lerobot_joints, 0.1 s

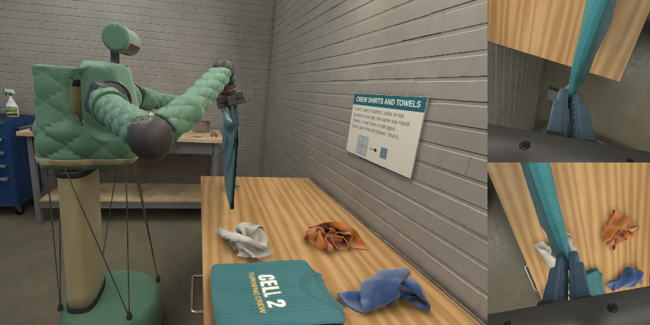R joints 72 65 -49 133 -95 105 -28, 601 -315 1248, 30 0 -95, 95 0 30, 4. L joints 73 66 -50 132 84 -105 -29, 605 320 1248, 30 0 -95, -95 0 -30, 5. Torso joints 755. Base. Camera 444 -1503 1387, 16 96 -24, 99 -15 7
{"right_j1.pos": 71.7, "right_j2.pos": 65.2, "right_j3.pos": -48.7, "right_j4.pos": 132.7, "right_j5.pos": -95.5, "right_j6.pos": 105.1, "right_j7.pos": -28.3, "right_grip.pos": 4, "left_j1.pos": 72.6, "left_j2.pos": 65.7, "left_j3.pos": -49.9, "left_j4.pos": 132.2, "left_j5.pos": 84.4, "left_j6.pos": -104.7, "left_j7.pos": -29.4, "left_grip.pos": 4, "t1.pos": 754.8, "forward.pos": 0.0, "left.pos": 0.0, "turn_left.pos": 0.0}

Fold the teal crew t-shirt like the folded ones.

{"right_j1.pos": 75.8, "right_j2.pos": 66.4, "right_j3.pos": -49.9, "right_j4.pos": 134.1, "right_j5.pos": -93.7, "right_j6.pos": 104.9, "right_j7.pos": -27.2, "right_grip.pos": 6, "left_j1.pos": 74.3, "left_j2.pos": 66.3, "left_j3.pos": -48.3, "left_j4.pos": 133.6, "left_j5.pos": 85.9, "left_j6.pos": -105.4, "left_j7.pos": -28.5, "left_grip.pos": 6, "t1.pos": 755.2, "forward.pos": 0.0, "left.pos": 0.0, "turn_left.pos": 0.0}
